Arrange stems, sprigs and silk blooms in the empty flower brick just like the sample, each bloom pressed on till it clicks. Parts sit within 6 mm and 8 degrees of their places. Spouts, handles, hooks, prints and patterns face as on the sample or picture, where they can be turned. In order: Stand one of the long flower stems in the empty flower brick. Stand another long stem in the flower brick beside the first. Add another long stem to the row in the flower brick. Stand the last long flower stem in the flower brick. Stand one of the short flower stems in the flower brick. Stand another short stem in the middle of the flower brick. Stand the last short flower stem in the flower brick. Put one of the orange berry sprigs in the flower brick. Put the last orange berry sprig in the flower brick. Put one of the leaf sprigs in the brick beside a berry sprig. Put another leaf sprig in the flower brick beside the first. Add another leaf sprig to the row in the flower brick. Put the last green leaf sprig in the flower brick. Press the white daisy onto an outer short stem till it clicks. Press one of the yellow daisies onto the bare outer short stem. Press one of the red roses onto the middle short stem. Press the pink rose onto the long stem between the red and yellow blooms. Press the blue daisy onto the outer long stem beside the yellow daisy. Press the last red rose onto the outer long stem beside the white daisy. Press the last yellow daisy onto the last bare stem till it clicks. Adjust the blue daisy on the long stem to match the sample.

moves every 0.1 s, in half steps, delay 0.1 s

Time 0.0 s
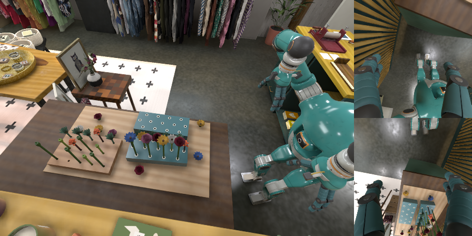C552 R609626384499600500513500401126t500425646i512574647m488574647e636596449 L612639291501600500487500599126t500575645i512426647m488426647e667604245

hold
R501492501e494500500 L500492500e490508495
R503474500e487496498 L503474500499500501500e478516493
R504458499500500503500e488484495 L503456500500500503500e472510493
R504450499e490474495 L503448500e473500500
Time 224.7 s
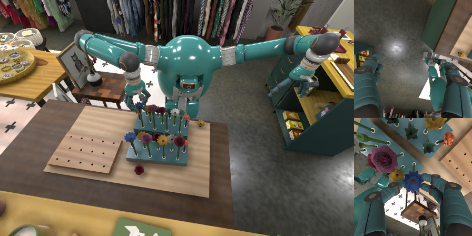C552 R461646382501600500417500444032t500475645i512525646m488523646e403596430 L630625386501600501400501491126t500575645i512426647m488426647e653600449

R500500500
Rt500509498i500493498m500494499
R499502499t500503500i500498500m500498500
Rt500499500i500501500m500501500
R499502499t500498500i500502500m500502500
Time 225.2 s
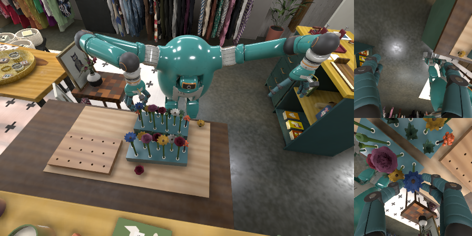C552 R461646382501600500417500444034t500474645i512525646m488524646e403596430 L630625386501600501400501491126t500575645i512426647m488426647e653600449

Rt500497500i500503500m500503500
Rt500496500i500504500m500504500
Rt500490500i500510500m500511500
hold
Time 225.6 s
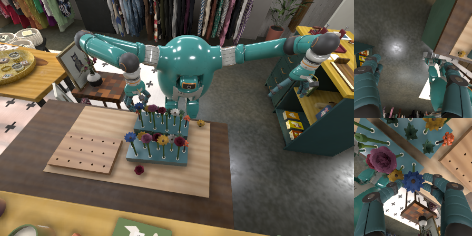C552 R460647382501600500417500444040t500470645i512528646m488527647e403597430 L630625386501600501400501491126t500575645i512426647m488426647e653600449

R500496500t500494500
R500480500
R503464503
R519470512m500501500
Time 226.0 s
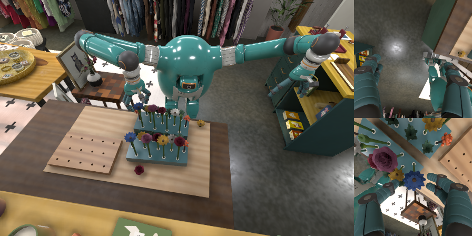C552 R460644382501600500417501444057t500462645i512537646m488536646e403596430 L630625386501600501400501491126t500575645i512426647m488426647e653600449

R534484523
R536496525
R527504518
R514510509
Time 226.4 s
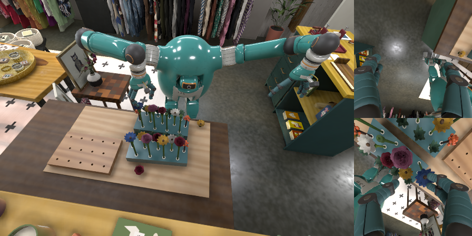C552 R467641386500600500417500444057t500462645i512537646m488537646e405594429 L630625386500600501400501491126t500575645i512426647m488426647e653600449

R506516503
R501520501
R501522501
R501528501i500501501
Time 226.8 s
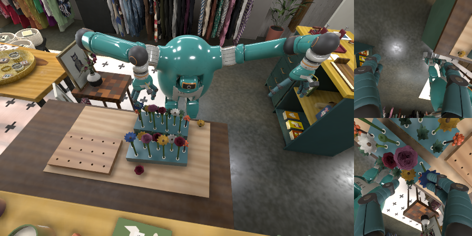C552 R468643387500600499417500444057t500462645i512536646m488536646e406594428 L630625387500600501400501491126t500575645i512426647m488426647e653600450

R500532500m500502501
R497532500m500504502
R496528501i500504503m500505503
R493514498i500506503m500506503
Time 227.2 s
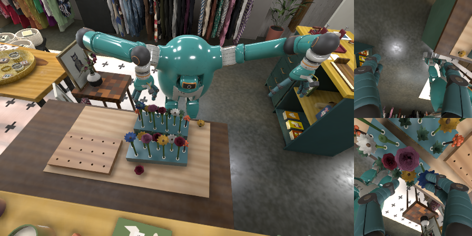C552 R469644387499600497417497444054t500462645i512534644m488533644e406594427 L631625387500600501400500491126t500575645i512426647m488426647e653600450

R492500497i500506504m500507504
R493492498i500505503m500506503
R493486498i500503502
R481486488m500500499
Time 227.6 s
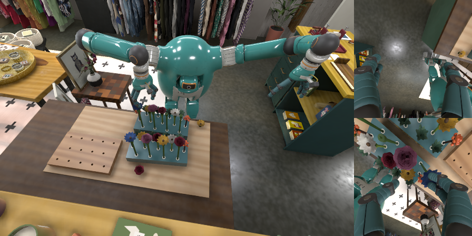C552 R468642387500600499417499444061t500462645i512540648m488540648e406594427 L630625386501600501400501491126t500575645i512426647m488426647e653600449

R467492478i500498499m500497499
R466502477i500497498
R471510480t500504500i500497498m500496499
R484526488t500505500i500495499m500495499
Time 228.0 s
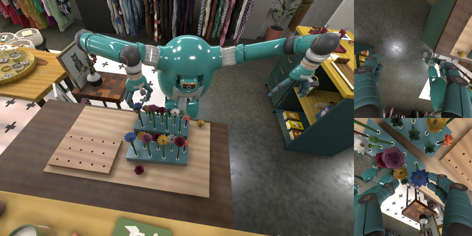C552 R462641383501600500417501444059t500462645i512538647m488538647e404596429 L630625386500600501400501491126t500575645i512426647m488426647e653600450

R494538497i500495500m500495499
R500528500t500505500i500495500m500495500
Rt500505500i500495500m500495500
Rt500505500i500495500m500495500
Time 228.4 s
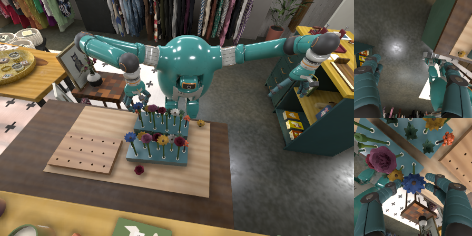C552 R460647382501600500417501444048t500468645i512533647m488533646e402598429 L630625386500600501400501491126t500575645i512426647m488426647e653600450

Rt500505500i500495500m500495500
Rt500499500i500495500m500501500
Ri500495500m500501500
Ri500499500
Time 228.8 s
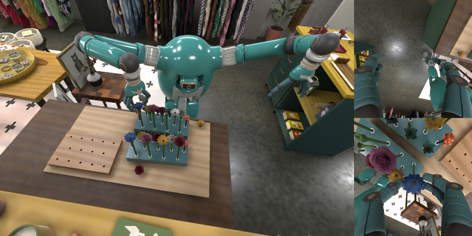C552 R460647382501600500417500444042t500470646i512528647m488531647e402598429 L630625386500600501400501491126t500575645i512426647m488426647e653600450

R499498501t500506499i500499499m500496499
R497486506497500500500t500511498i500497499m500493499
R495474507494500497500t500512497i500493498m500492498
R495470507494500497500t500509498i500492498m500492499
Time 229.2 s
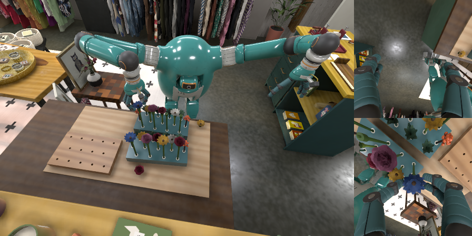C552 R460645383501600498417500444040t500472645i512527646m488530646e402598430 L630625386500600501400501491126t500575645i512426647m488426647e653600449

R495472507497500497500i500491498m500491498e495494515
R497484506t500508498
hold
hold
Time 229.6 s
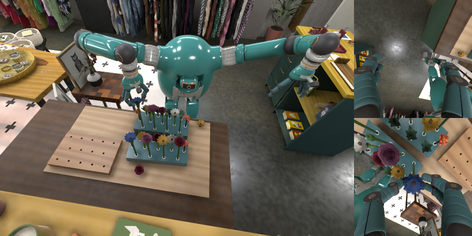C552 R459640384503600496417500444037t500473645i512525646m488528646e401597433 L630625386500600501400501491126t500575645i512426647m488426647e653600450

hold
Rt500509498
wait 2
R505514490503500503500
R508528482505500506500t500506498i500495499m500495499
R508532482507500507500t500502500i500498500m500498500
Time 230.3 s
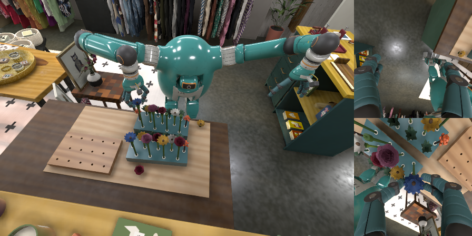C552 R460642383501600498417500444035t500474645i512525646m488528646e402597432 L630625387501600501400501491126t500575645i512426647m488426647e653600449

R505528488507502505500t500499500i500501500m500501500
R500518494t500497500i500502500m500502500
Rt500496500i500503500m500504500
R499500499t500496500i500504500m500504500
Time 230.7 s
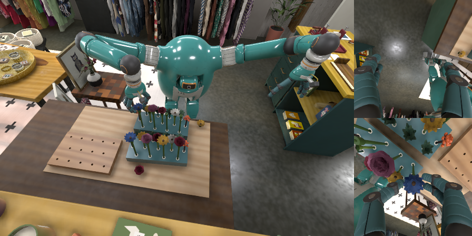C552 R461647380499600502417500445039t500472645i512526646m488529646e404597427 L630625386501600501400501491126t500575645i512426647m488426647e653600449

R499500499t500491500i500510500m500508500
Rm500505500
R500498500
R500482500m500502500
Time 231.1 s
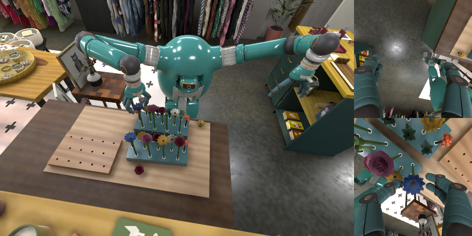C552 R460647380499600502417500445055t500464645i512535646m488536646e404597427 L630625386500600501400501491126t500575645i512426647m488426647e653600449

R500464494
R500448470500508500500m500501501
R499444442499516501500e534472475
R496462420499524501500e541474465
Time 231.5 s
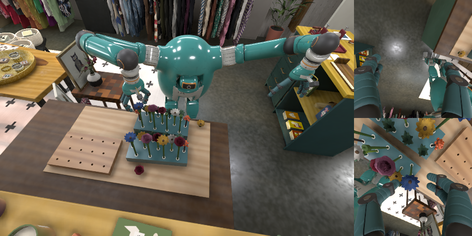C552 R460638376499600501414500448057t500462645i512536646m488537646e406595426 L630625387501600501400501491126t500575645i512426647m488426647e653600449

R491486409499528501500e540488458
R485500406499530501500e541496455
R485502409497532500500e543496456
R492500405497534500500e554498449
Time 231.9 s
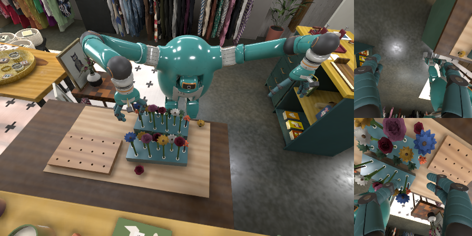C552 R458635356499600501405499468057t500462645i512536646m488537647e415591417 L630625386501600501400501491126t500575645i512426647m488426647e653600449

R500500398499534501500e571502439
R510504397499530501500e583510434
R516512402496524501500e586520434
R518536419496514501500e569530448
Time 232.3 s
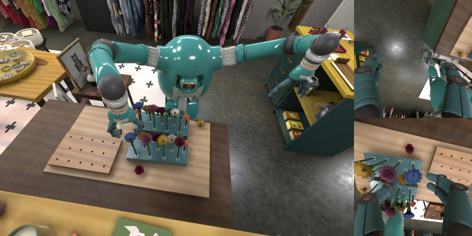C552 R459636334499600502400500491057t500462645i512536646m488537647e431592404 L630625386501600501400501491126t500575645i512426647m488426647e653600449

R517568439497506500500e546540459
R511590458
R508598474497500500500
R505606485
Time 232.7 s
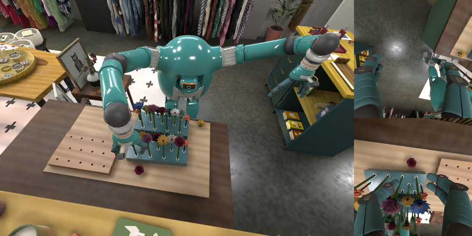C552 R462648323500600501400500496057t500462645i512536646m488537647e442600394 L630625386501600501400501491126t500575645i512426647m488426647e653600449

R503604492
R500596494
R502584496497500500500
R501562499
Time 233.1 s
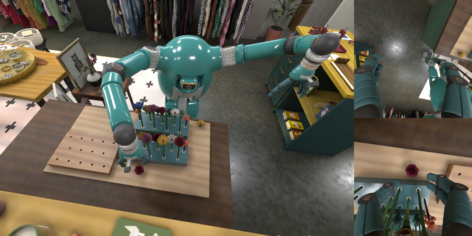C552 R463673320499600500400499496057t500462645i512536646m488537647e439609391 L630625386500600501400501491126t500575645i512426647m488426647e653600449

R500538500
R500518500
R500506500
hold
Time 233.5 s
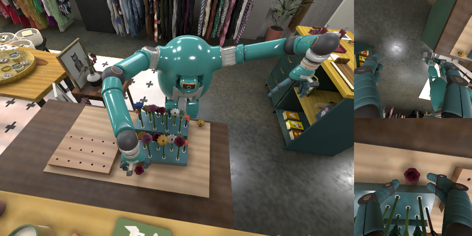C552 R463681320499600499400499496057t500462645i512536646m488537647e438613390 L630625386500600501400501491126t500575645i512426647m488426647e653600449

hold
hold
R503514503e501500499
R504532507e499504499
R504548507501500499500
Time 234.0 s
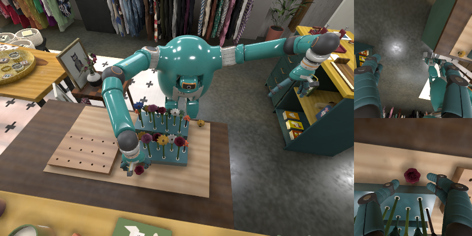C552 R463683320499600499400499496057t500462645i512536646m488537647e438613390 L630625386500600501400501491126t500575645i512426647m488426647e653600449

R503558506t500504501i500496501m500496500
R503548503t500505501m500495500
R500530503t500505500i500495500m500495500
R500512500t500505500i500495500m500495500
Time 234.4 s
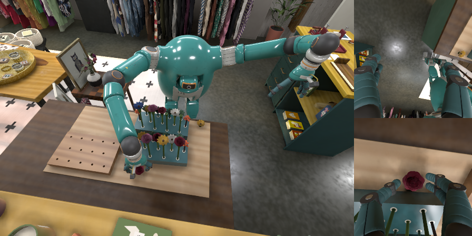C552 R464693321500600499400500496050t500466646i512533647m488534647e437618390 L630625386501600501400501491126t500575645i512426647m488426647e653600449

R500504500t500506500i500495500m500495500
Ri500495500m500494500
Rt500501500i500498500m500494500
Rt500503499i500498499m500498499
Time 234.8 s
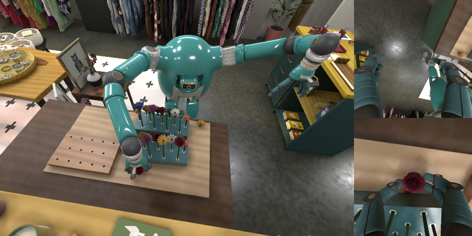C552 R464694321500600499400500496042t500470646i512529647m488529647e437618389 L630625386501600501400501491126t500575645i512426647m488426647e653600450

Rt500509498i500494499m500495499
Rt500514496i500491498m500492498
Rt500514496i500490498m500490498
Rt500514496i500489497m500489497
Ri500488497m500489497
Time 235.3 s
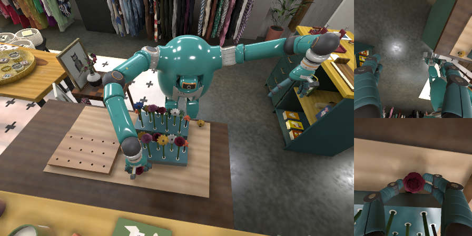C552 R464695321500600499400500496038t500473645i512528647m488528647e437618389 L630625386501600501400501491126t500575645i512426647m488426647e653600450

R500498500
R500482497t500512497
R500462494
R500438494
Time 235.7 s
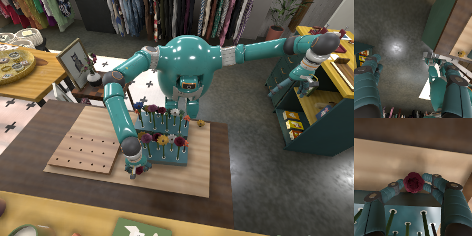C552 R464693321500600499400500496035t500474645i512527646m488526646e437618389 L630625386501600501400501491126t500575645i512426647m488426647e653600449

R500418494
R502404496
R504398499
R506396503
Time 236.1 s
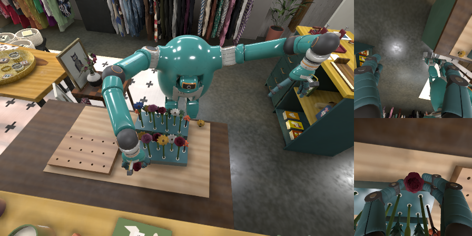C552 R464676320500600499400500496033t500475645i512526646m488525646e438611391 L630625386501600501400501491126t500575645i512426647m488426647e653600450

R507396505e522458507
R511396506e529456506
R518398508e536458508
R525402515
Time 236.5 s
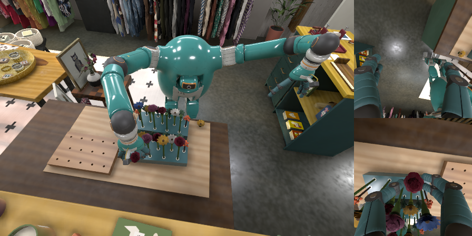C552 R466653321500600499400500496033t500475645i512526646m488525646e443602393 L630625386501600501400501491126t500575645i512426647m488426647e653600449

R534410523
R552436537
R567460550
R569480567
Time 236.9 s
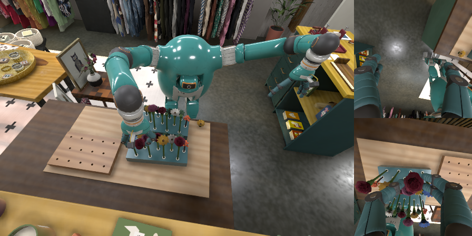C552 R474634327500600499400500496033t500476645i512526646m488525646e448593395 L630625386501600501400501491126t500575645i512426647m488426647e653600450

R564490580
R559498587
R556504586e476474530
R558508585e486476526
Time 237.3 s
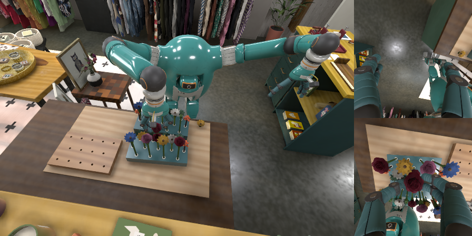C552 R488631343500600499400499496033t500476645i512526646m488525646e442587401 L630625386500600501400501491126t500575645i512426647m488426647e653600450

R559510587e492480521
R561510585501500499500e501480516
R558516582e504482513
R553518576e508486509
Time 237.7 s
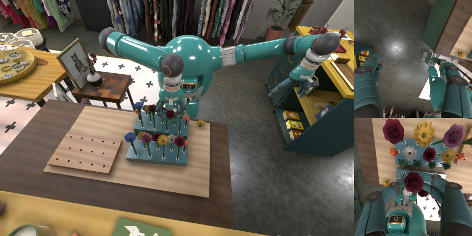C552 R499633360499600499400499496033t500476645i512526646m488525646e440582406 L630625386500600501400500491126t500575645i512426647m488426647e653600449

R546520566e511488506
R533520546
R520514525501500499500
R507510510
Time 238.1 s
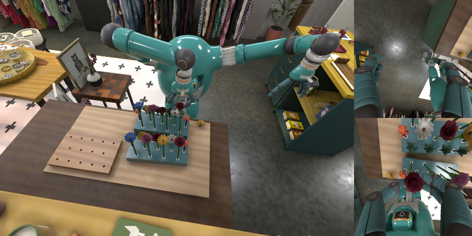C552 R511638376500600499400500496033t500476645i512526646m488525646e443579408 L630625386500600501400501491126t500575645i512426647m488426647e653600450

hold
hold
hold
hold
R503508492
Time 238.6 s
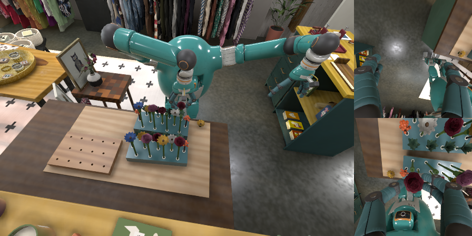C552 R512639378500600499400500496033t500476645i512526646m488525646e443579408 L630625386501600501400501491126t500575645i512426647m488426647e653600449

R506520486
R503528489
R502530493
R500524497
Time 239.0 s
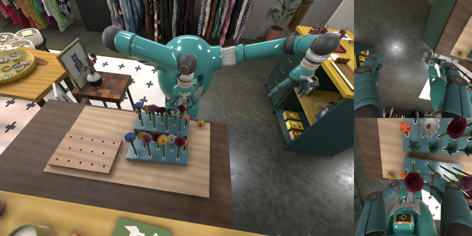C552 R512642376500600500400500496033t500476645i512526646m488525646e444581406 L630625386501600501400501491126t500575645i512426647m488426647e653600449

R500516500
R500508500
hold
hold
